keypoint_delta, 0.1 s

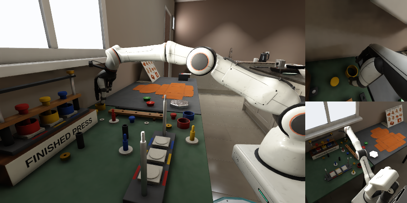R -311 275 836, -14 99 -10, -58 0 81, 43, tips 21 22 177, 21 111 178, 9 62 105, -14 57 94, -31 55 85. Base. Camera 337, 0 33 95, 100 0 0

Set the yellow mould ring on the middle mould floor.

R500505500t500500500i500500500m500500500r500501499l500500500
